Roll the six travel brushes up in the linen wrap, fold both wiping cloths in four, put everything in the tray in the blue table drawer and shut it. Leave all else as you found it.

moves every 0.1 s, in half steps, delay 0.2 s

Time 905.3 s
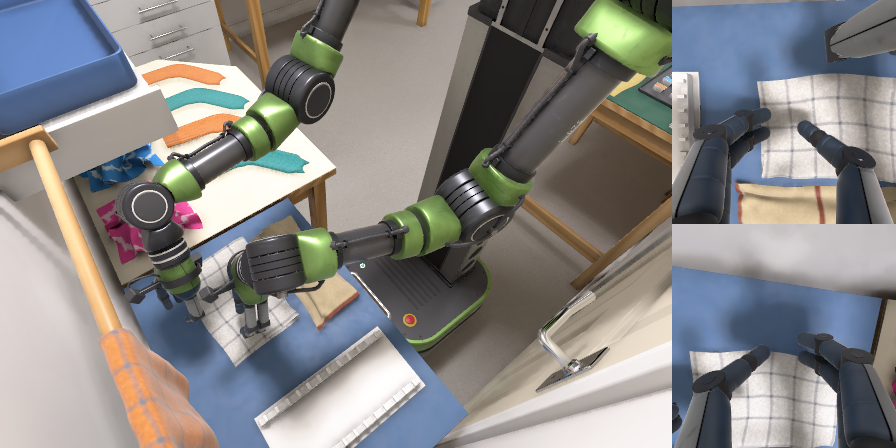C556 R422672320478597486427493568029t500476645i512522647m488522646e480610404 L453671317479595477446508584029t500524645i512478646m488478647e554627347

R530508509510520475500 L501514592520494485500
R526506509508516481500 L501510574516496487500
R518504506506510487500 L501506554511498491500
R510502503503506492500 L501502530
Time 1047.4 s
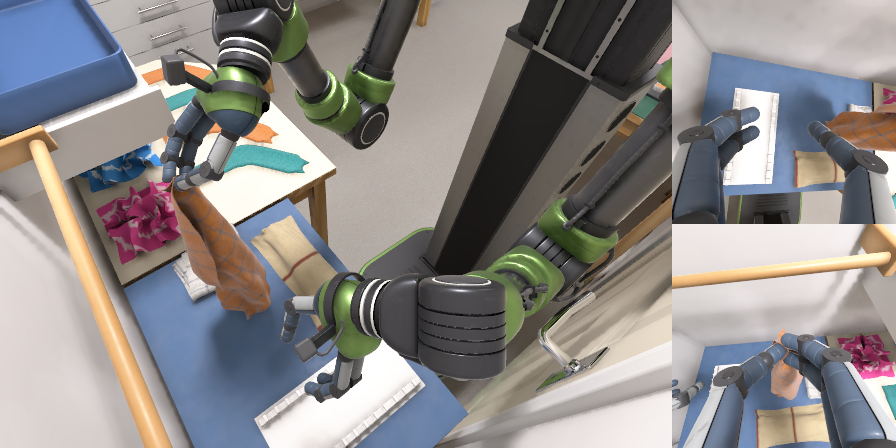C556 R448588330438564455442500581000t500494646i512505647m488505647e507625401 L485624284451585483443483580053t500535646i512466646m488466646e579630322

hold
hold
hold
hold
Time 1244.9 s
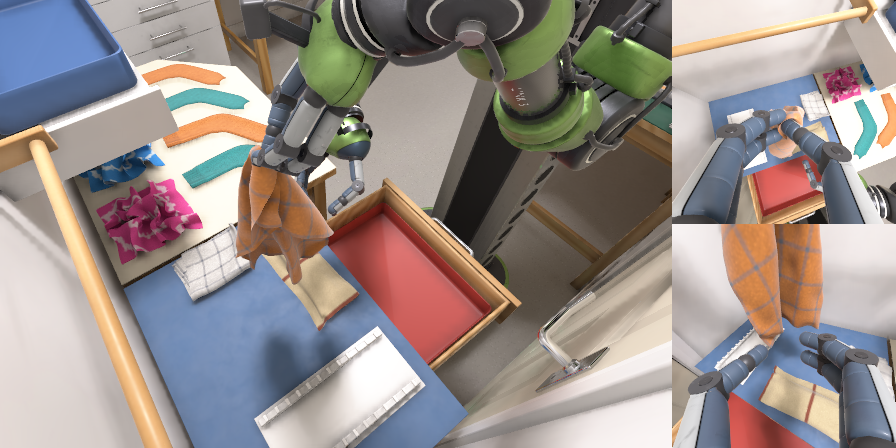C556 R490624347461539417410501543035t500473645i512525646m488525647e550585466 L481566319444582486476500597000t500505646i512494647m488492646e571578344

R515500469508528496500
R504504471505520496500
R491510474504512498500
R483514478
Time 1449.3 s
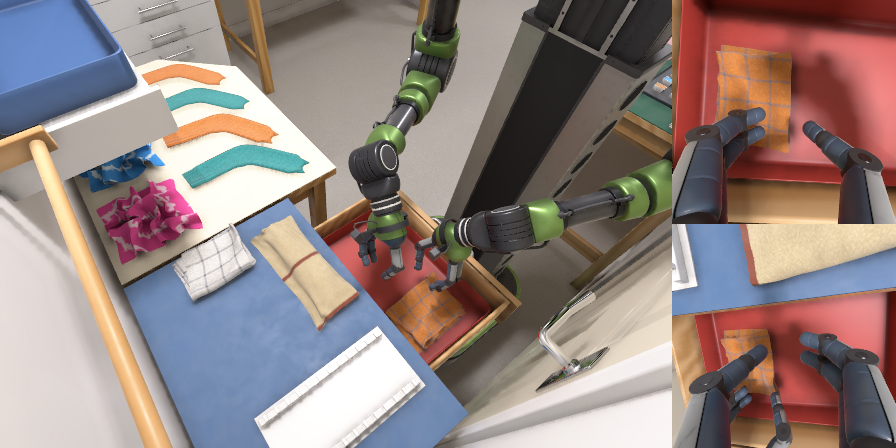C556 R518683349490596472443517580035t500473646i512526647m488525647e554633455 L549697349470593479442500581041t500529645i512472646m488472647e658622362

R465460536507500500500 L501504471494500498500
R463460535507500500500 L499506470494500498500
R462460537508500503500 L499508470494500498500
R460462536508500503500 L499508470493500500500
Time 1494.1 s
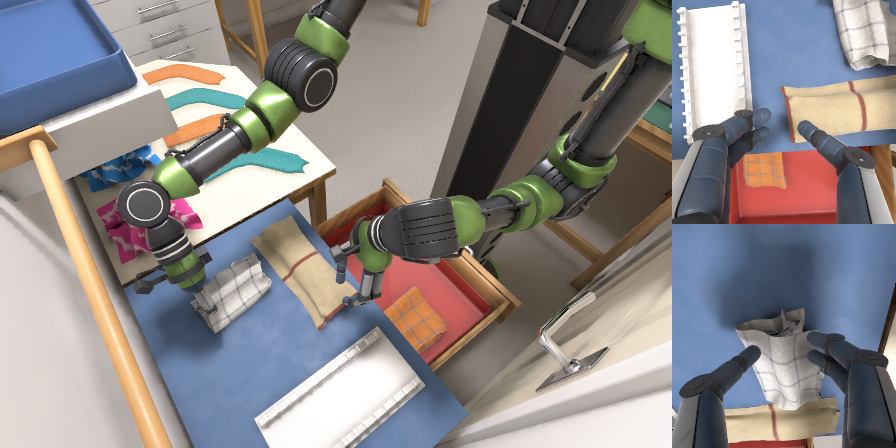C556 R430674328500600500442499581047t500467645i512531646m488532647e481602401 L501659325466591476456507589029t500524645i512478646m488478646e599634363

R516500482498500506500t500501500i500499500m500499500
R519500477500500507500t500508499i500494499m500493499
R520500475500500507500t500502500i500497500m500496500
R521500473499500509500i500499500m500499500
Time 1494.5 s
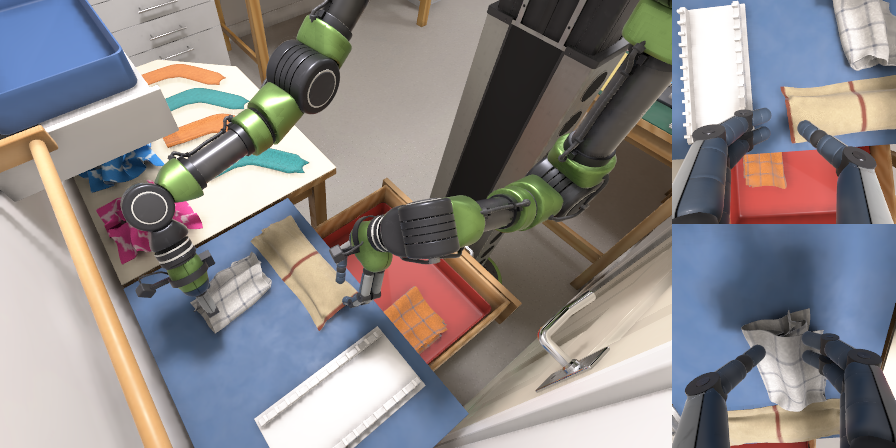C556 R432674326498600500442499581040t500471645i512528646m488527647e483602401 L501659325466591476456507589029t500524645i512478646m488478646e599634363

R521502473499500509500t500506499i500495499m500495499
R520504475499500509500t500502500i500498500m500499500
R517508476499500509500t500504499i500497499m500496499
R515514479499500509500t500498501i500501501m500502501
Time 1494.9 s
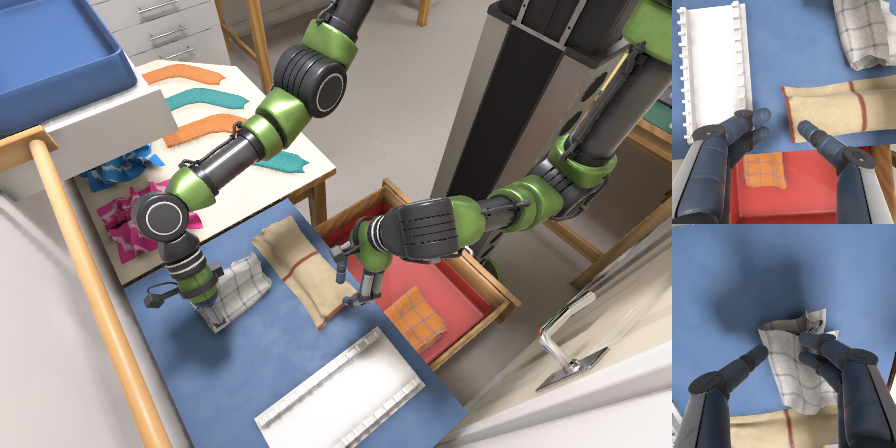C556 R435674321493600500442496581032t500475645i512524646m488523646e486603399 L501659325466591476456507589029t500524645i512478646m488478646e599634363

R512518484498498506500
R508516489498498506500
R505512493m500501500
R504506498
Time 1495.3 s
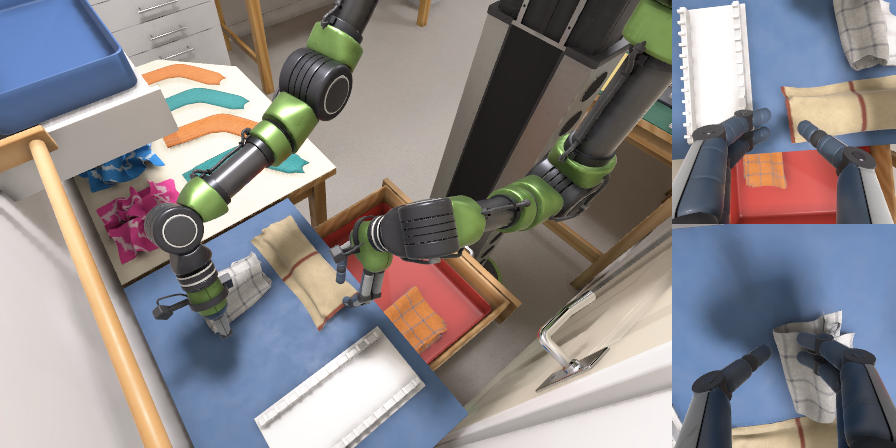C556 R438677316488599499442494581028t500477645i512523646m488522647e488603397 L501659325466591476456507589029t500524645i512478646m488478646e599634363

hold
hold
hold
hold
R500502503
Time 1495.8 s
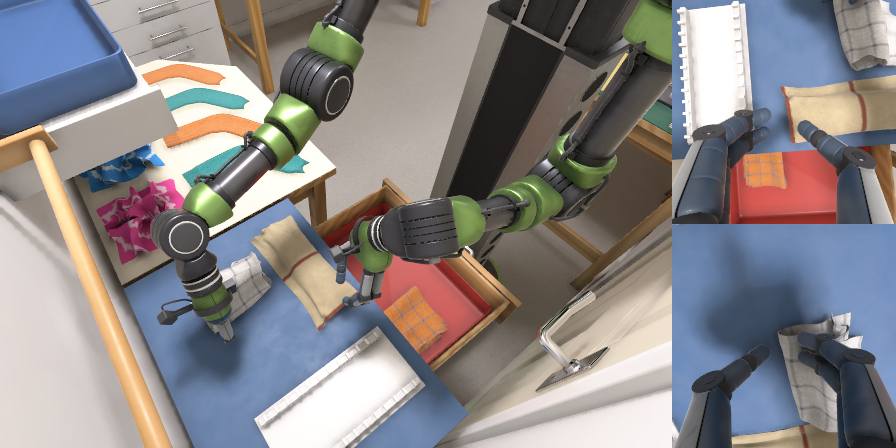C556 R438679315486599498442493581030t500476645i512523647m488523647e489603396 L501659325466591476456507589029t500524645i512478646m488478646e599634363

R502504501
R502508501
R502508501
R502510504
R502510504
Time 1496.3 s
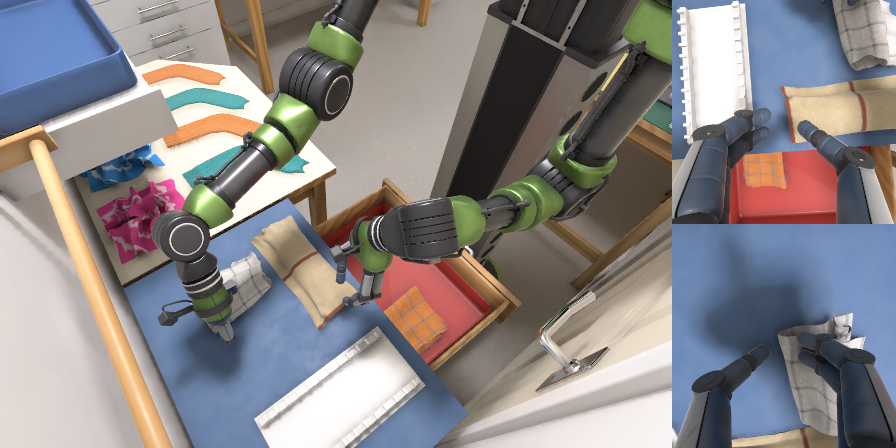C556 R438680315486599498442493581030t500476645i512523647m488523647e488602396 L501659325466591476456507589029t500524645i512478646m488478646e599634363

R502512504
R502510501
R502508501
R502506501
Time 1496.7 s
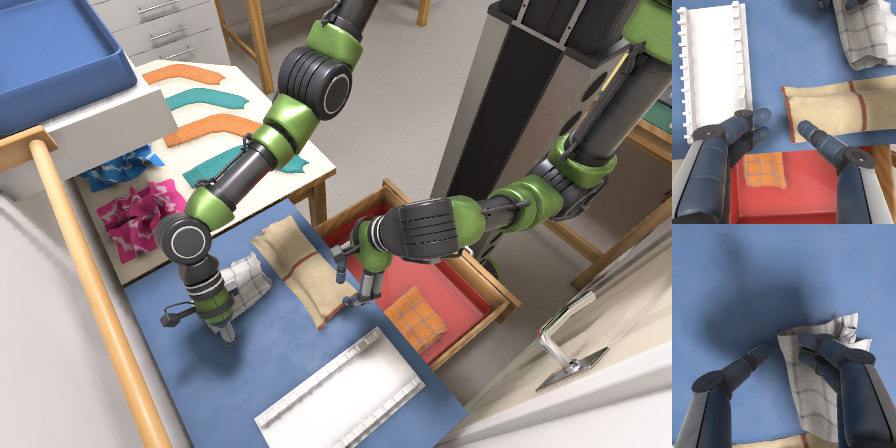C556 R438682315486599498442493581030t500476645i512523647m488522647e488602396 L501659325466591476456507589029t500524645i512478646m488478646e599634363

R502506501
hold
hold
hold
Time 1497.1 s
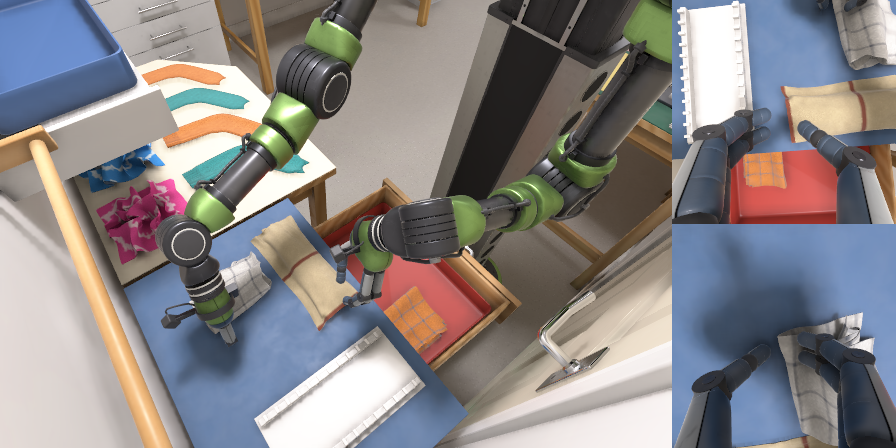C556 R438683315486599498442493581029t500477645i512523647m488523646e487600395 L501659325466591476456507589029t500524645i512478646m488478646e599634363

Rt500504500i500495500m500496500
hold
Rt500504500i500495500
Rt500504501i500495500m500496501
R504504505t500504501i500495500
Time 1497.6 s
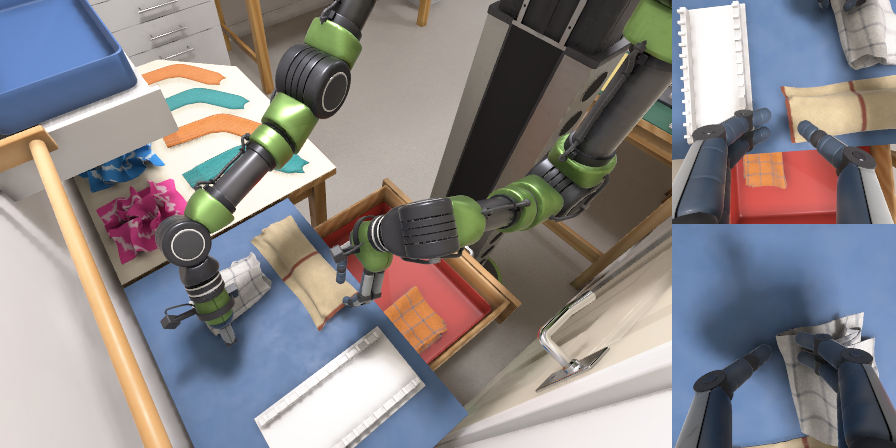C556 R438683315486599498442493581025t500479645i512520647m488521646e487600394 L501659325466591476456507589029t500524645i512478646m488478646e599634363

Rt500504500i500495500m500496501
Rt500506500i500495500m500495500
Rt500506500i500495500m500495500
Rt500505500i500495500m500495500
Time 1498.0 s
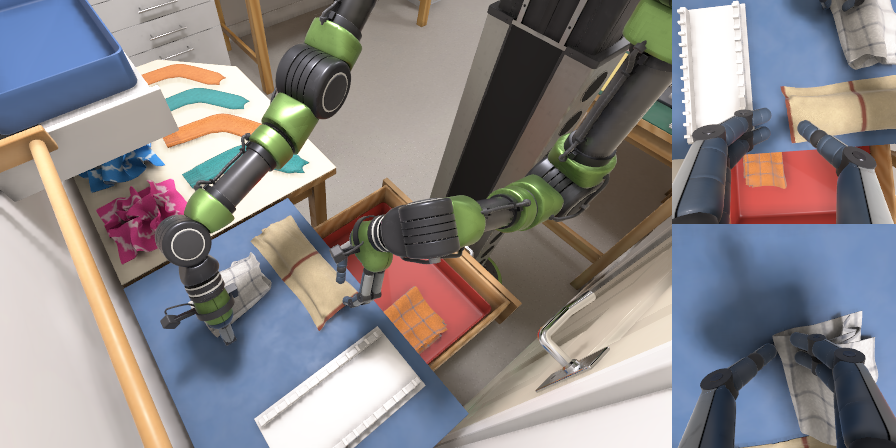C556 R438683315486599499442493581015t500484646i512514647m488518646e487600395 L501659325466591476456507589029t500524645i512478646m488478646e599634363

Rt500506500i500494500
Rt500506500i500494500m500496501
Rt500506500i500494500
Rt500506499i500493499m500496500
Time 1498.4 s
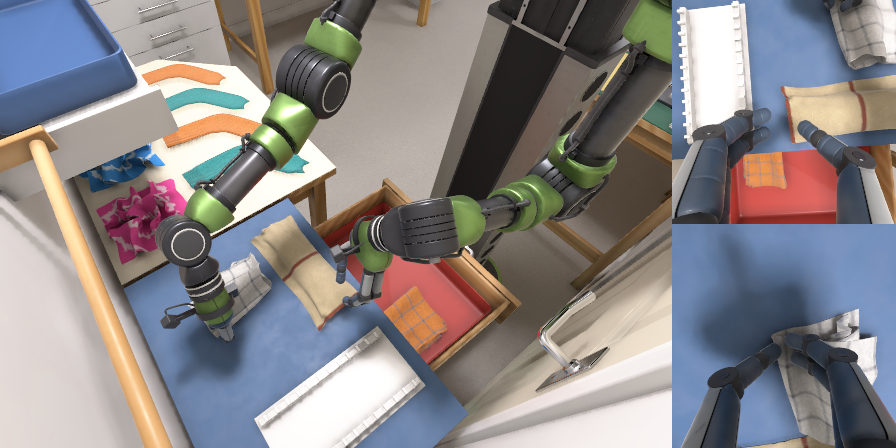C556 R438683315486599499442493581005t500489646i512509647m488514646e487600395 L501659325466591476456507589029t500524645i512478646m488478646e599634363

Rt500503499i500497499m500499500
R502506504t500508496i500493496m500495498
Rt500514493i500488494m500491496
Rt500517491i500485493m500488495
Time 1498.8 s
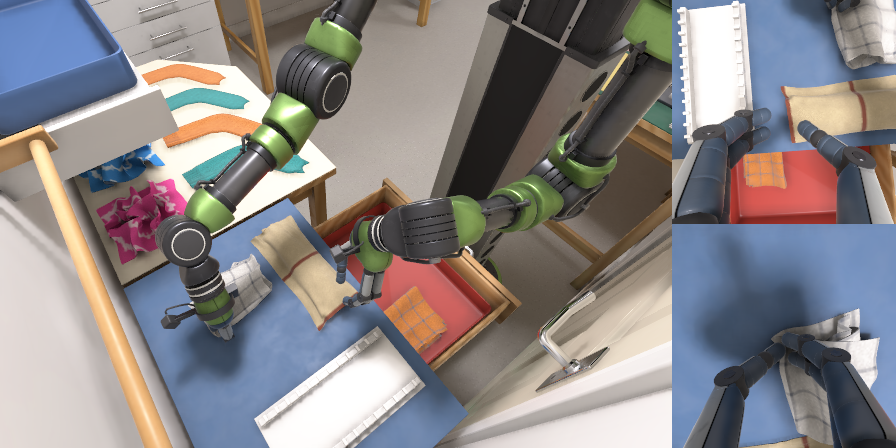C556 R438683315486599498442493581000t500493646i512506648m488512646e487600395 L501659325466591476456507589029t500524645i512478646m488478646e599634363

Ri500488495m500489496
hold
hold
hold
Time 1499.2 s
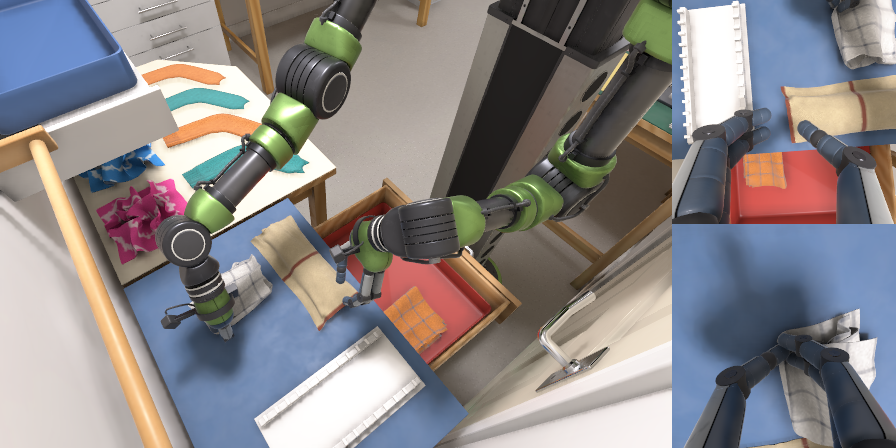C556 R438683315486599498442493581000t500498644i512502646m488510645e487600395 L501659325466591476456507589029t500524645i512478646m488478646e599634363

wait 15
R502500504
R502496504
R502490504
R502482504
R502476504
R504476505
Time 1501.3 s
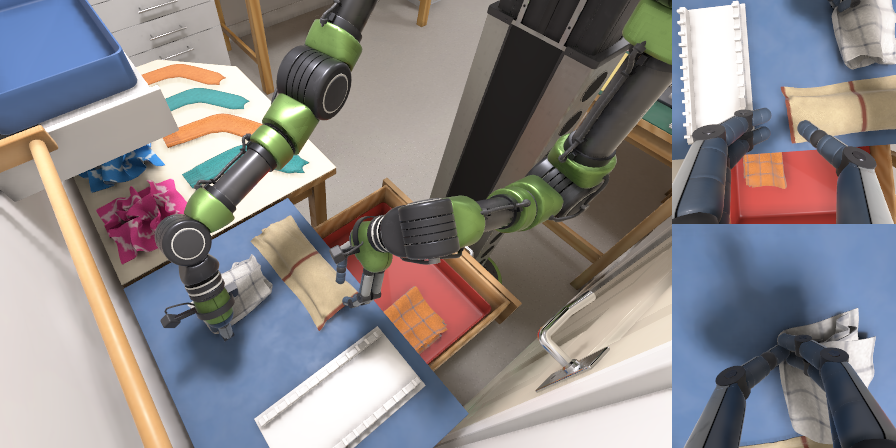C556 R438682315486599499442493581000t500498644i512502646m488509645e488601395 L501659324466591476456507589029t500524645i512478646m488478646e599634363

R505476506
R504474505
R503474507
R503476507
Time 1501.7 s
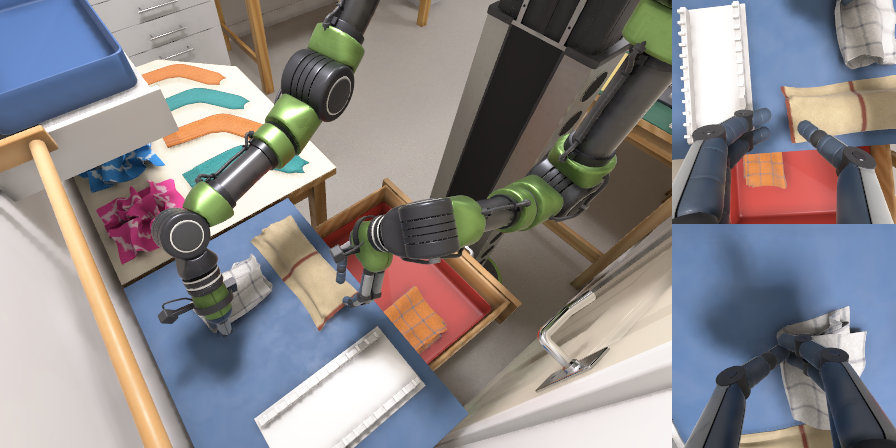C556 R438678316486599498442493581000t500498644i512502646m488509646e489604397 L501659325466591476456507589029t500524645i512478646m488478646e599634363

R503476507t500512494
R504478505
R504482505
R502488504
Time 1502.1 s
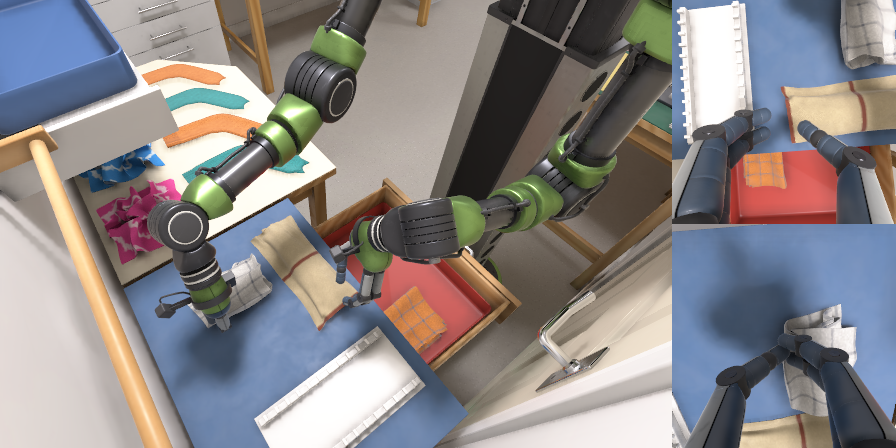C556 R439673317486599498442493581000t500498644i512502646m488509646e490606399 L501659325466591476456507589029t500524645i512478646m488478646e599634363

R502492504
hold
hold
R502498501
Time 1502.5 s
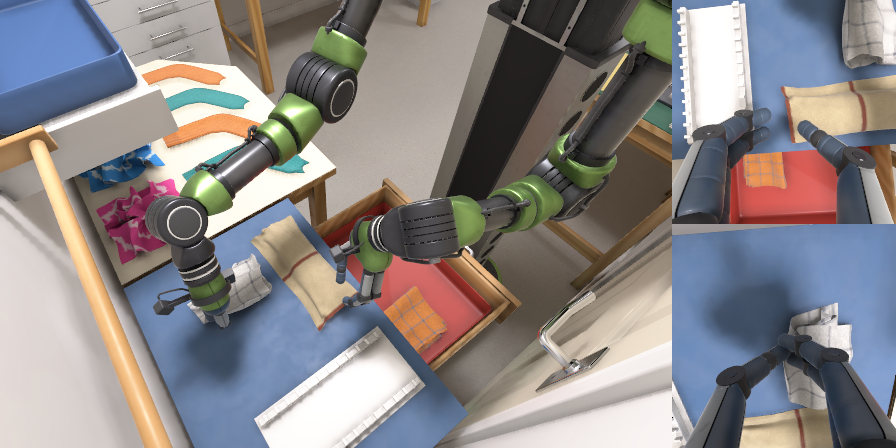C556 R439672317486599498442493581000t500498644i512502646m488509646e491607399 L501659325466591476456507589029t500524645i512478646m488478646e599634363

hold
hold
hold
hold
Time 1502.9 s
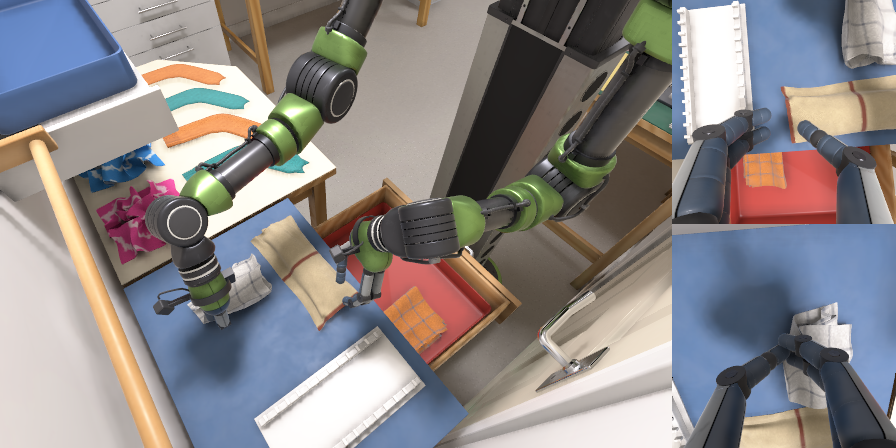C556 R439672317486599498442493581000t500498644i512502646m488509646e491607399 L501659325466591476456507589029t500524645i512478646m488478646e599634363

hold
hold
hold
hold
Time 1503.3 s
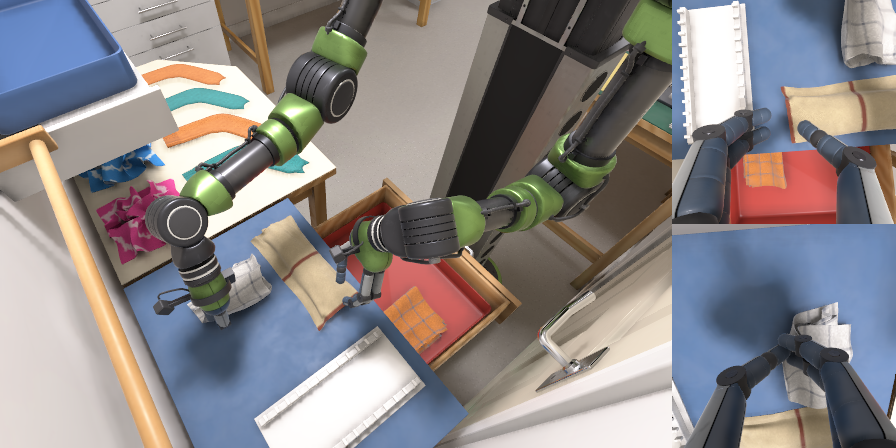C556 R439672317486599498442493581000t500498644i512502646m488509646e491607399 L501659325466591476456507589029t500524645i512478646m488478646e599634363

hold
hold
hold
hold
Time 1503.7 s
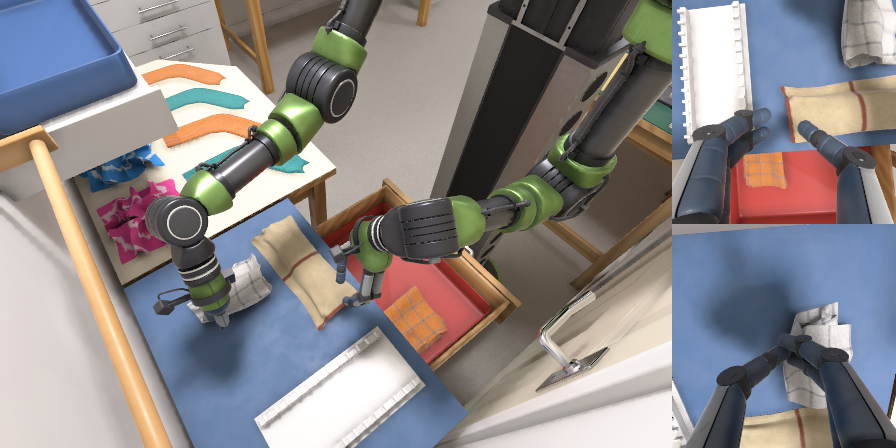C556 R439672317486599498442493581000t500498644i512502646m488509646e491607399 L501659325466591476456507589029t500524645i512478646m488478646e599634363

hold
hold
hold
hold
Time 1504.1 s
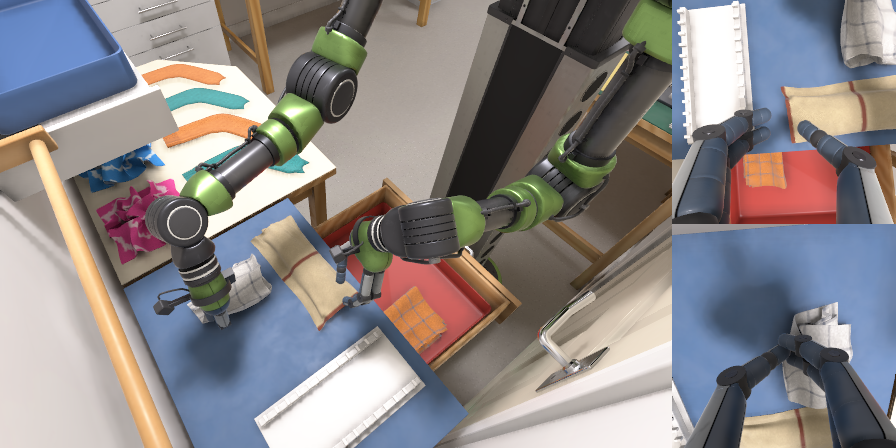C556 R439672317486599498442493581000t500498644i512502646m488509646e491607399 L501659325466591476456507589029t500524645i512478646m488478646e599634363

hold
hold
hold
hold
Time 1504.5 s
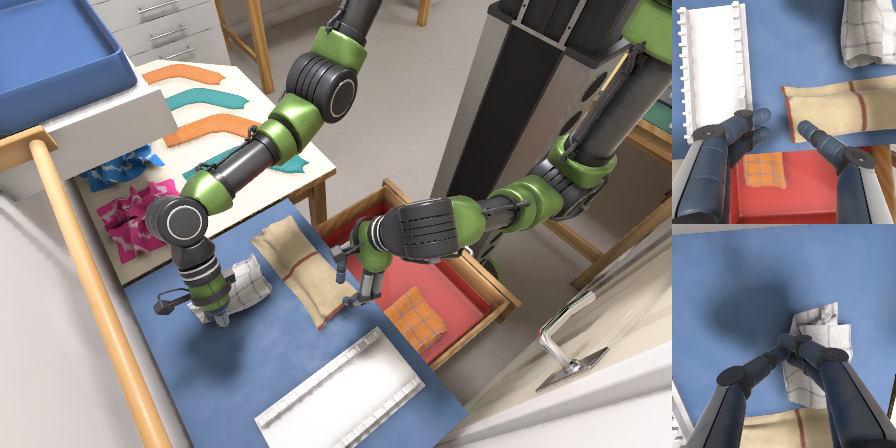C556 R439672317486599498442493581000t500498644i512502646m488509646e491607399 L501659325466591476456507589029t500524645i512478646m488478646e599634363

hold
hold
hold
hold
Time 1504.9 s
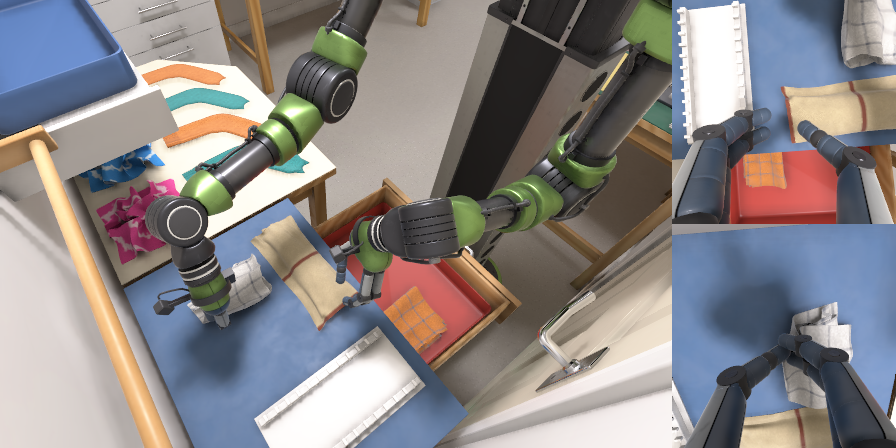C556 R439672317486599498442493581000t500498644i512502646m488509646e491607399 L501659325466591476456507589029t500524645i512478646m488478646e599634363

hold
hold
hold
hold
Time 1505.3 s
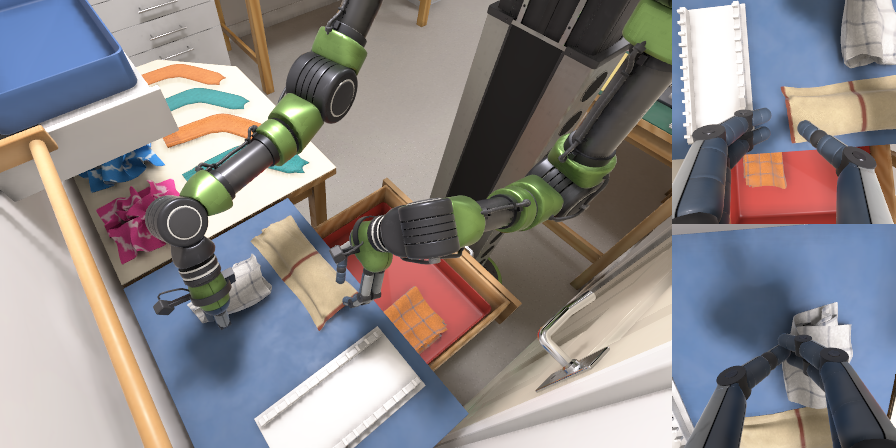C556 R439672317486599498442493581000t500498644i512502646m488509646e491607399 L501659325466591476456507589029t500524645i512478646m488478646e599634363

hold
hold
hold
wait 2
R503494502
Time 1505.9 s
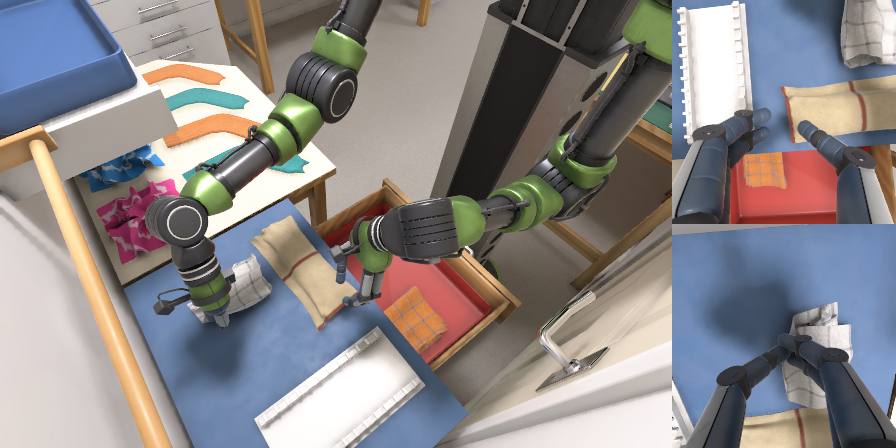C556 R439672317486599498442493581000t500498644i512502646m488509646e491607399 L501659325466591476456507589029t500524645i512478646m488478646e599634363

R505490503499500502500
R508482506496500502500
R510476510495500504500
R512472511492500504500
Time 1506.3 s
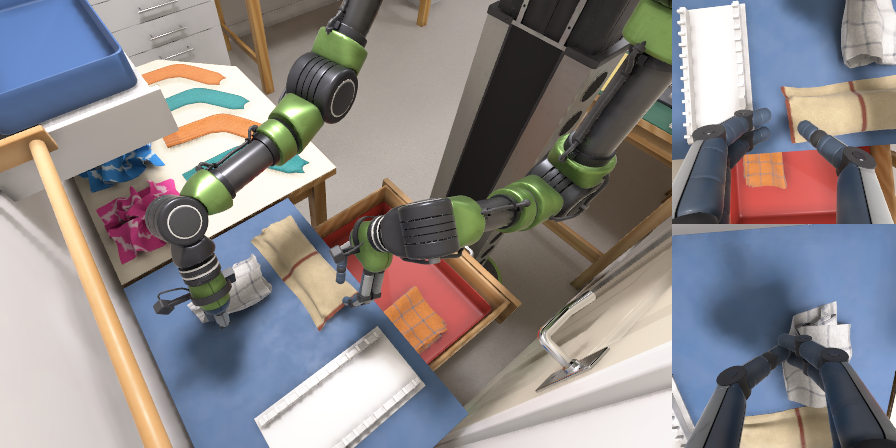C556 R439671317486599498442493581000t500498644i512502646m488509646e491607399 L501659325466591476456507589029t500524645i512478646m488478646e599634363

R514470512494500505500
R515470510494500505500
R515468510494500505500
R515470510492500504500
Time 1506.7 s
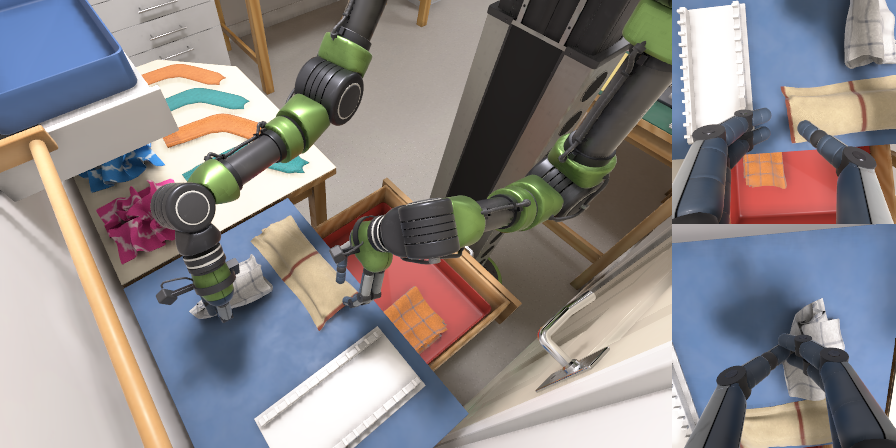C556 R441666319483598494442495581000t500498644i512502646m488509646e495613404 L501659325466591476456507589029t500524645i512478646m488478646e599634363

R514470512492500504500
R515470513494500505500
R515470513494500505500
R516470512494500505500
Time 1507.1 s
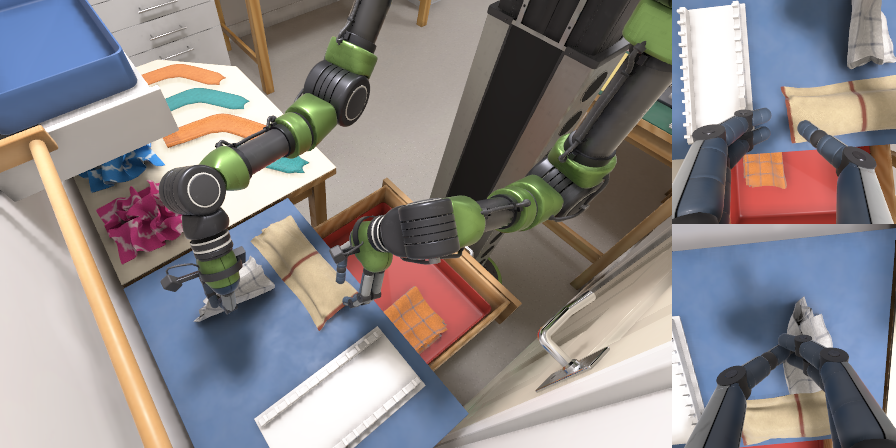C556 R443661320481598490442497581000t500498644i512502646m488509646e498616407 L501659325466591476456507589029t500524645i512478646m488478646e599634363

R516472512494500505500
R516470512494500505500
R516470512493500507500
R515472513493500507500
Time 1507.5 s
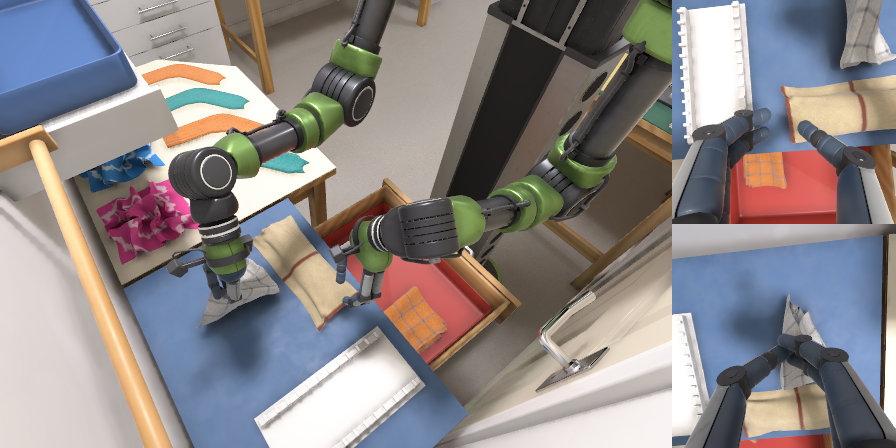C556 R446656322477596486442498582000t500498644i512502646m488509646e501619411 L501659325466591476456507589029t500524645i512478646m488478646e599634363

R514474512494498505500
R510480510495498504500
R508484506
R505492503499500502500
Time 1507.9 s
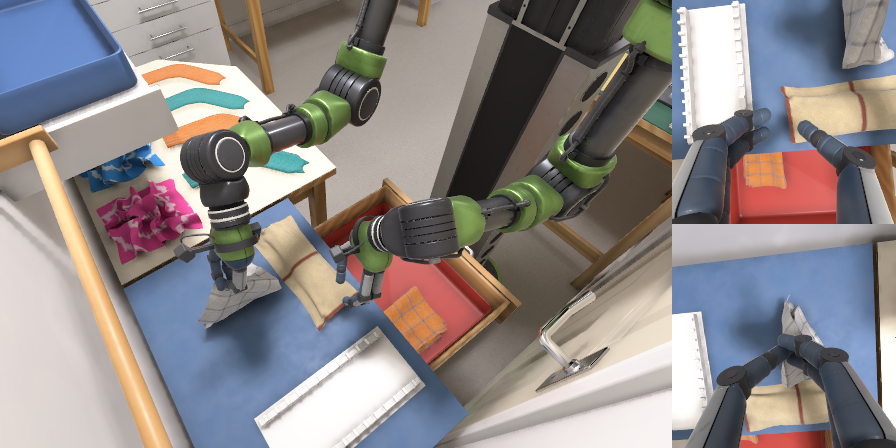C556 R448651324473594481442500581000t500498644i512502646m488509646e504622415 L501659325466591476456507589029t500524645i512478646m488478646e599634363

R503494502
hold
hold
hold
